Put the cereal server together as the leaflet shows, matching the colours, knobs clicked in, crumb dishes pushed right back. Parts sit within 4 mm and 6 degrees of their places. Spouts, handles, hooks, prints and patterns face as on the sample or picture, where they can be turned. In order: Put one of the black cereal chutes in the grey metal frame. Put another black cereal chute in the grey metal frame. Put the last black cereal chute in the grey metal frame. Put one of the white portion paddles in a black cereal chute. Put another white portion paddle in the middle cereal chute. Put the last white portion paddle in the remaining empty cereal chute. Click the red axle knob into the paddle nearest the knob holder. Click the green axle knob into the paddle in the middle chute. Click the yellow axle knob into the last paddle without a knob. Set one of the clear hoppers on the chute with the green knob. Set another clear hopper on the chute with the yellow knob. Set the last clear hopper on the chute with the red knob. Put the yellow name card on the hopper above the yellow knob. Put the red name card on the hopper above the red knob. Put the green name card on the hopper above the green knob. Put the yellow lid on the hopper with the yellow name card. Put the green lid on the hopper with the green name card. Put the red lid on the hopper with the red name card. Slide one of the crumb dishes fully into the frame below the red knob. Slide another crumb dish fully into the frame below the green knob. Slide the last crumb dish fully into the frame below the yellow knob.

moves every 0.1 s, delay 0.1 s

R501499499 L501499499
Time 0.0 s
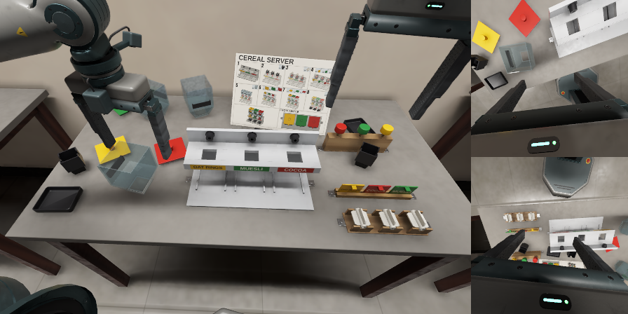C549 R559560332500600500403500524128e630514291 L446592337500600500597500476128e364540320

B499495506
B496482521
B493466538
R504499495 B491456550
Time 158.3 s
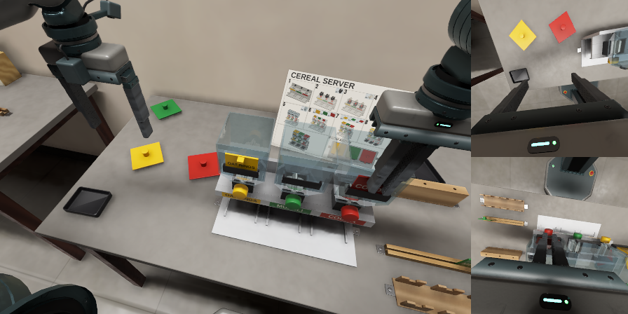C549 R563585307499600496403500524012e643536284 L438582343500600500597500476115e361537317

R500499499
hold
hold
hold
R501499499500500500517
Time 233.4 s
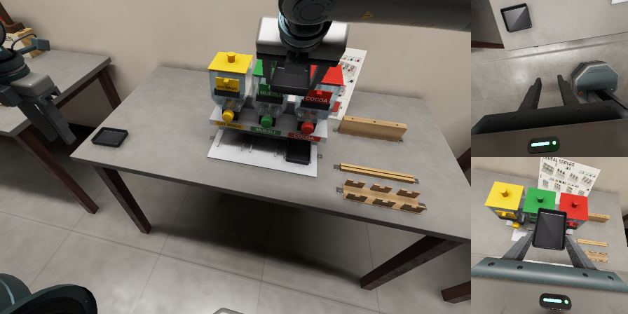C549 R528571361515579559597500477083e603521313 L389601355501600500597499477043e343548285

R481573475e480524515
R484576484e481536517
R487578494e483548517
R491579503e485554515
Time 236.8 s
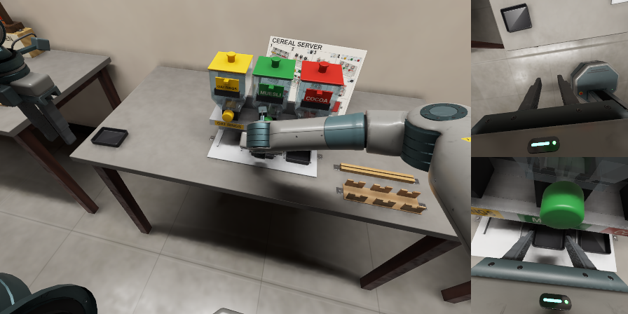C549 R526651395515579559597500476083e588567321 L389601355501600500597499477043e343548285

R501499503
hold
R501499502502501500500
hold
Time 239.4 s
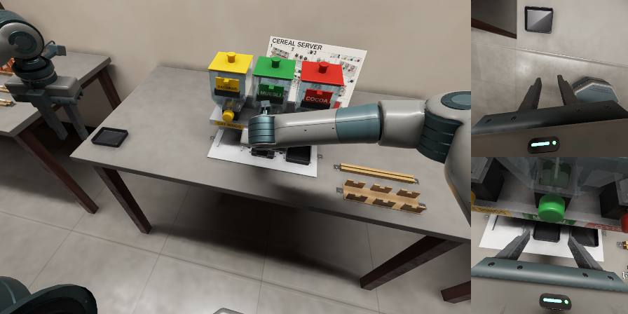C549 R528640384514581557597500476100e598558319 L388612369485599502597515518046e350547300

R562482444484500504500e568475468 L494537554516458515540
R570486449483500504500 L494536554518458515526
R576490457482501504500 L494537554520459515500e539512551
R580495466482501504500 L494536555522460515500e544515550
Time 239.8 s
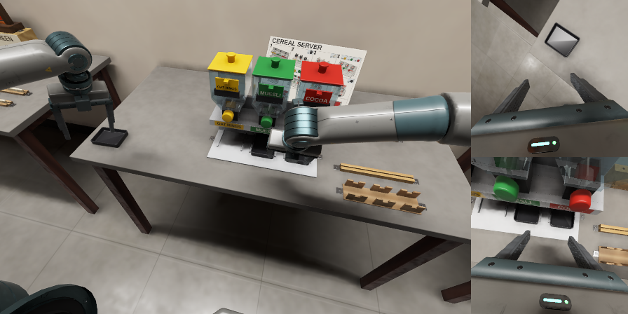C549 R547635367511590542597500476100e620550308 L385624387466594506575523562109e360550316

R583498475482500505500 L494536554523461514500e546517547
R585503485483500505500 L494535553524463513500
R586505493483500505500 L495532548524467512500
R585507500484500504500 L496529537520476509500
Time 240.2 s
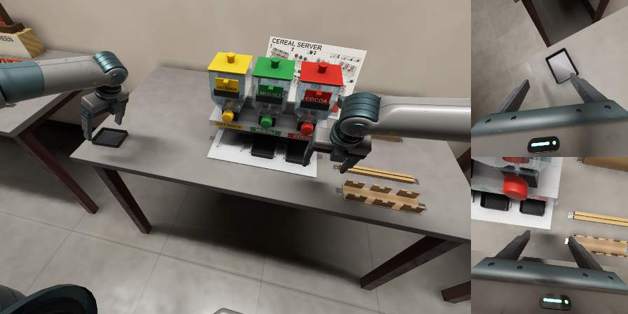C549 R574636360506597524597500476100e637549293 L383636405449585509537513592109e375556331

R584508503485500504500 L498524524514484506500
R581508504486500503500 L498515512
R575508504488500503500
R561506501491500502500 L500501501502499501500
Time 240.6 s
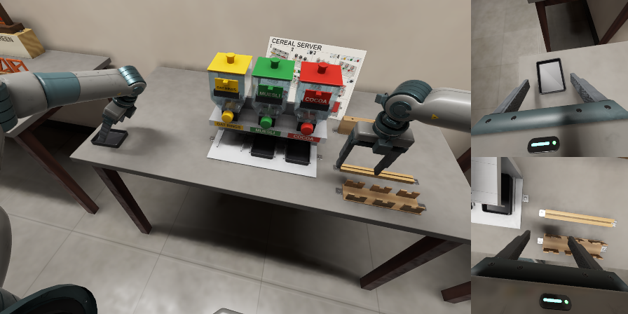C549 R600638361502600507597500476100e643551285 L382644413441580511519501598109e381561335

R545504499494500501500
R526501498
hold
hold
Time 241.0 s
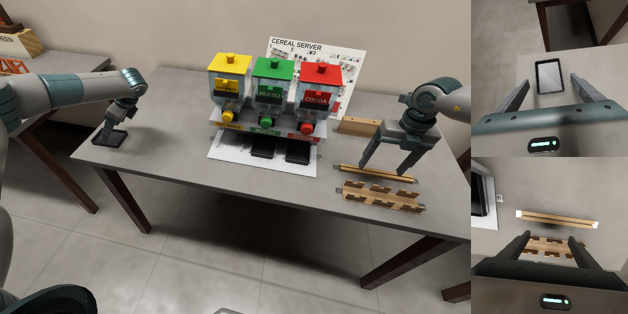C549 R614640361500600500597500476100e644552284 L382644413441580511519500598109e381561335

hold
hold
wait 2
R499500500 L499499499
hold
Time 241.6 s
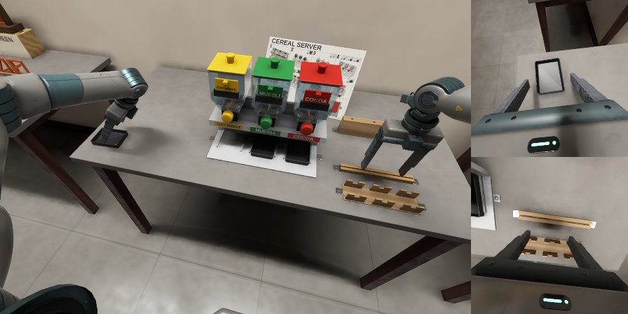C549 R615640361500600500597500476100e644552284 L382644413441580511519500598109e381561335

hold
hold
L499500498
L499508498
L499518498
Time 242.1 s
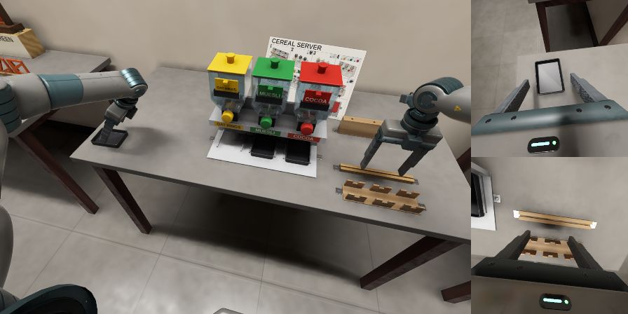C549 R614640362500600500597500476100e644552284 L381645413441580511519500598109e381562335

L499524499500501500500
L500524499
L500516499
L500508499
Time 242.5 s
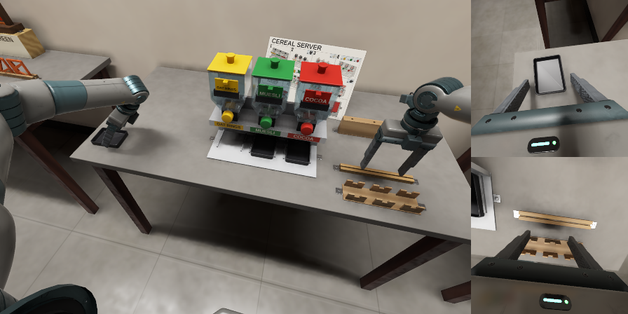C549 R614640362500600500597500476100e644552284 L381651413441580511519500598109e382565336

hold
hold
hold
L500499499500500500460
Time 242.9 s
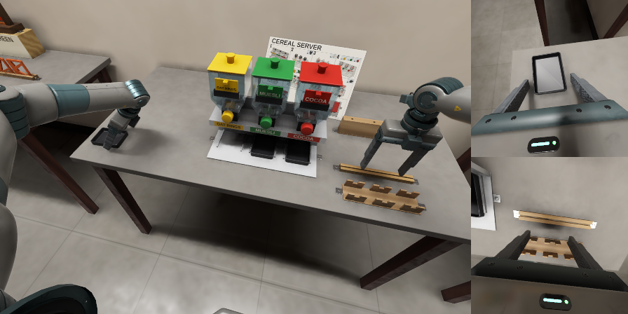C549 R614640362500600500597500476100e644552284 L381654413441580512520500598109e383566336

L500499499500500500460
L500499499500500500460
L501499499500500500490
L501497498500500500490
L504488497500502499490
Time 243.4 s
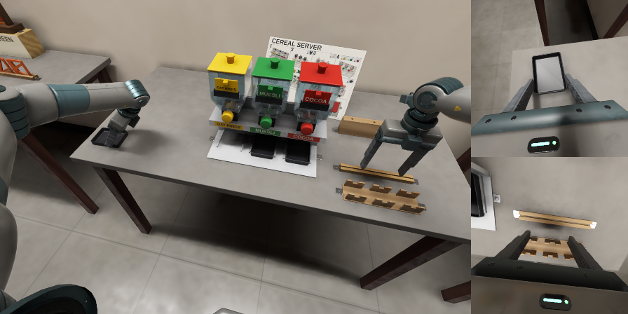C549 R614640362500600500597500476100e644552284 L381654413441580512520500598084e383566336

L510478494499505498500
L527468488498512496500
L545464481496521494500
L561464475495528493500
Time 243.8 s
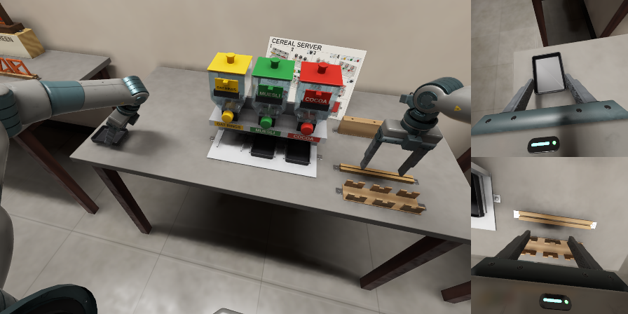C549 R614640362500600500597500476100e644552284 L386647411444582515527501596083e378561333

L570466472494532493500
L577472470495535493500e491484494
Re498498503 L580478469496536494500e495486497
L583486469497537494500
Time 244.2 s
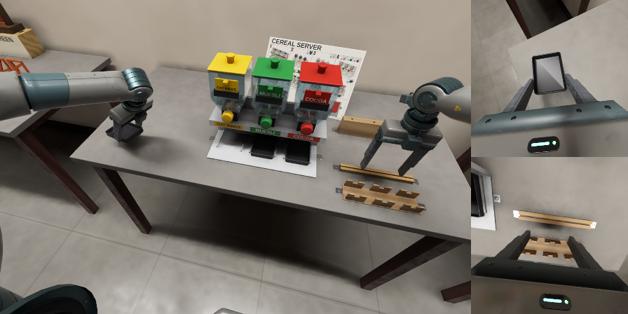C549 R614640362500600500597500476100e644552284 L408637403458586529560502580083e373555330

L584492469498537495500
L585500470500537496500
L586506471502537497500
L586513471504536498500e524509518
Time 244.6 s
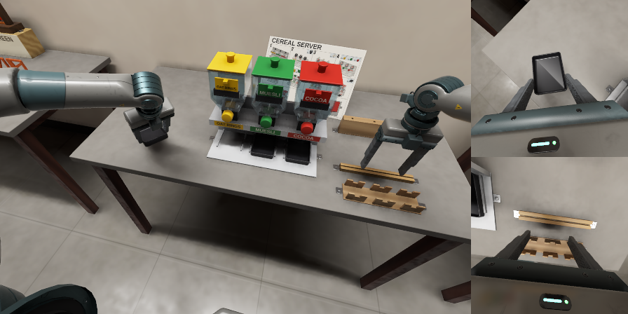C549 R614640362500600500597500476100e644551284 L431634394475588539584500554083e374554331

L584518471505535499500
L584520471506535500500
L582521471507534501500
L579520472508533501500
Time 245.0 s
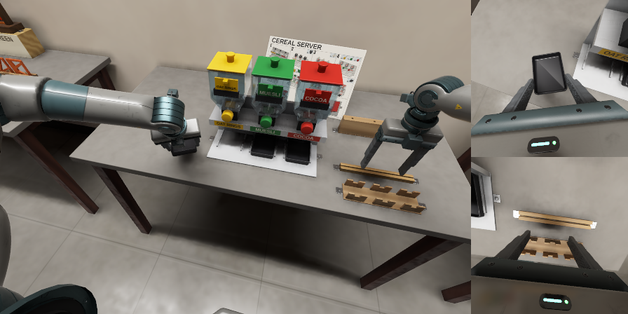C549 R614639362500600500597500476100e644551284 L462640385495586551599498513083e386559339

L574519474509530501500e540521520
L558517483508523501500
L541514491506516500500
L523509498
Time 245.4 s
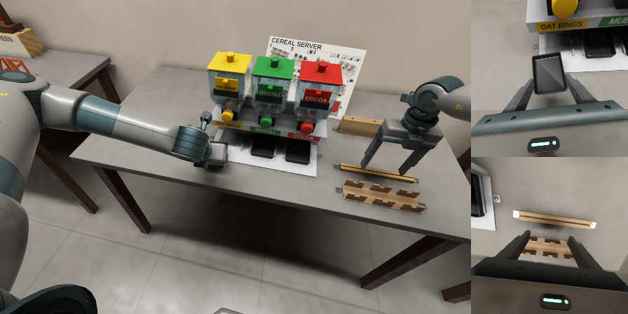C549 R614640362500600500597500476100e644551284 L484647378511581558598500481083e397565344

hold
hold
hold
hold
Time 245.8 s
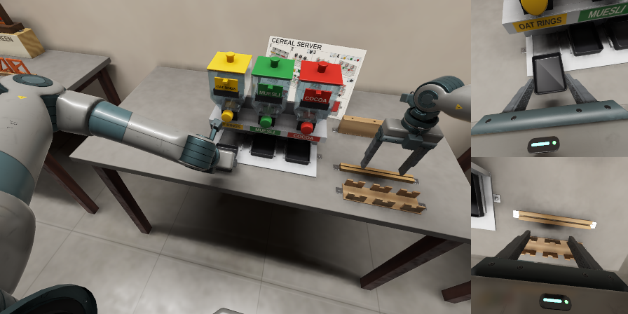C549 R614640362500600500597500476100e644551284 L488649378514580559597500476083e398567345

L500504503501501500500
L501508507
L503509513501501501500
L504505519
L507502526
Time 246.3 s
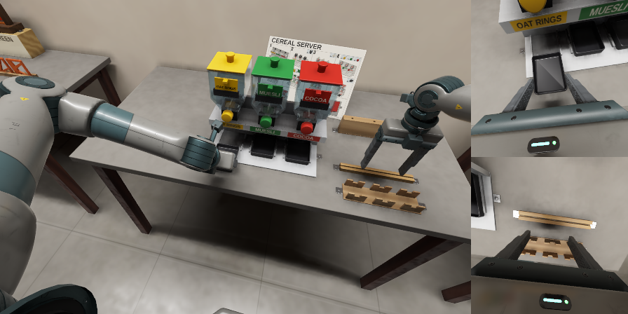C549 R614640362500600500597500476100e644551284 L489651380515579559597501475083e400568345

L508500533
L509499538
L509499539
L508500534
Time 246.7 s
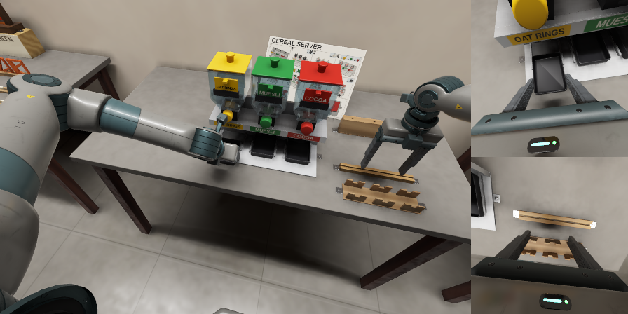C549 R614640362500600500597500476100e644551284 L491652391514580559597501475083e403567347

L506500527
L504500521
L503500516
L503500513e508499503
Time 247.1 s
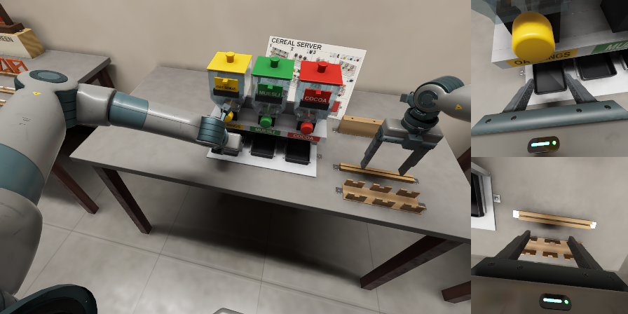C549 R614640362500600500597500476100e644551284 L493652399515580559597501475083e405566348

L502501511501500500500e508499503
L501501507
hold
hold
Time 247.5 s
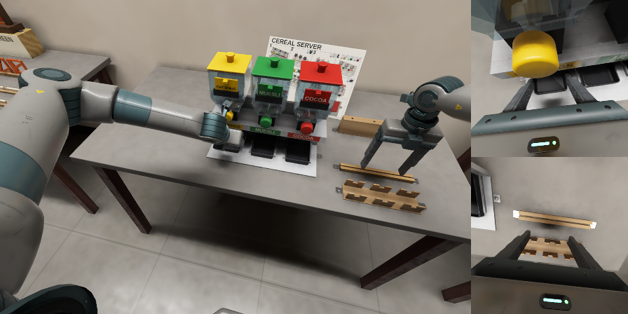C549 R614640362500600500597500476100e644551284 L494652403515580559597500475083e407565349

hold
L499499500500500500500
hold
hold
hold
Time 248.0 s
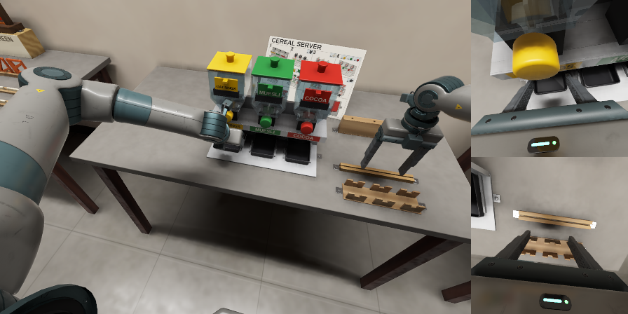C549 R614640362500600500597500476100e644551284 L494652403515580558597500475083e407565348

L499499499
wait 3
L500499499500500500517
hold
hold
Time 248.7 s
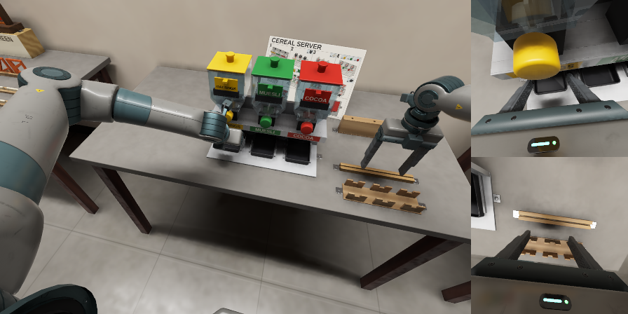C549 R614639362500600500597500476100e644551284 L494652403515580558597500475101e407565348

hold
L499497498
L498490493502500500500
L496482487
L493473480501500500500
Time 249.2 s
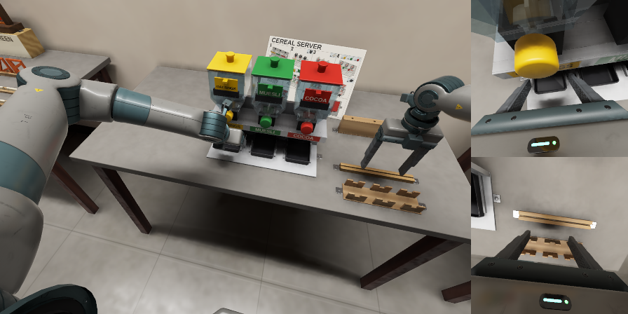C549 R614640362500600500597500476100e644551284 L494650402515579559597500475100e407565348

L486469478498500501500
L468470482492500502500
L449474490486500504500
L433479497481500505500
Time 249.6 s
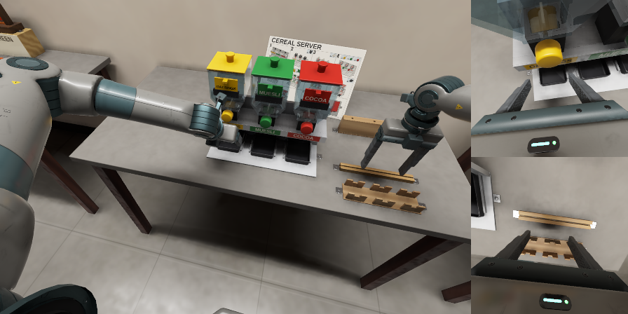C549 R614640362500600500597500476100e644551284 L485640396513583554597501475100e397556345

L426483501478500505500
L422488506476500505500
L422493510476500505500
L423499515476500505500e485489490
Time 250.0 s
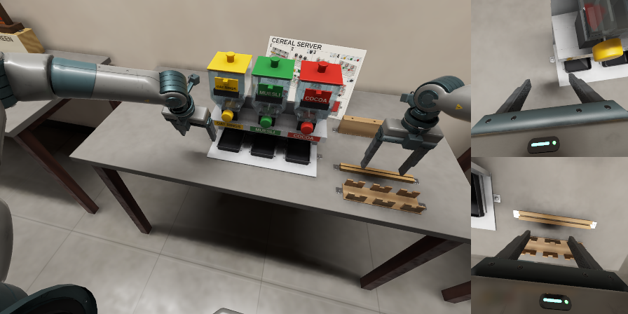C549 R614639362500600500597500476100e644551284 L461636398508594532597501475100e384548338

L425504518477500505500
L430507520478500505500
L437509519481500505500
L450507515486500504500
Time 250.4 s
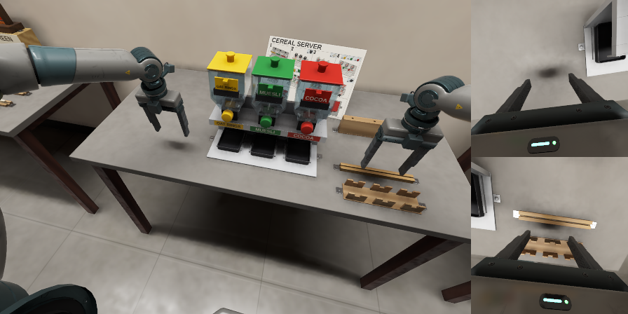C549 R614639362500600500597500476100e644551284 L440638404503599510597500475100e382547336

L463504511492500503500
L478501505
L489500502499500501500
hold
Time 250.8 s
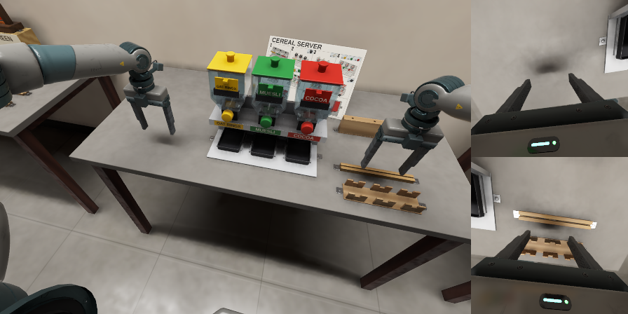C549 R614639362500600500597500476100e644551284 L429640407500600500597500475100e384549338

hold
L500499499
R500499499
hold
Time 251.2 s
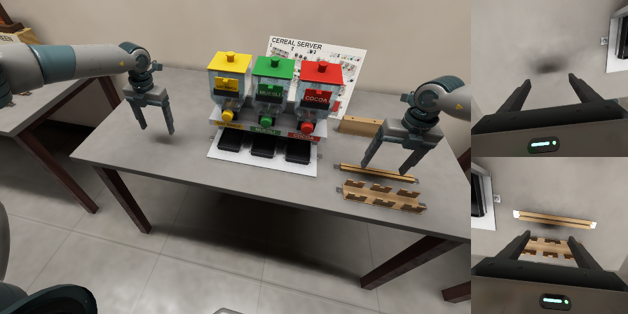C549 R614639362500600500597500476100e644551284 L428640407500600500597500475100e384549338

hold
hold
hold
hold
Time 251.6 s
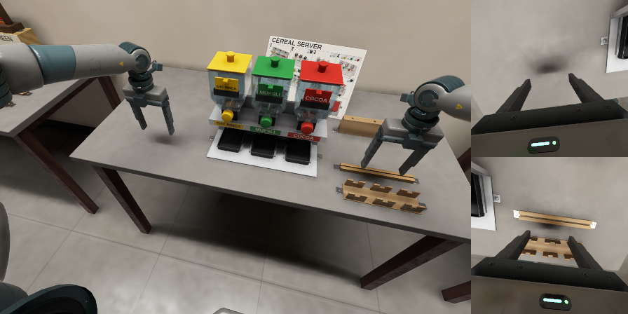C549 R614639362500600500597500476100e644550284 L428640407500600500597500475100e384549338

done
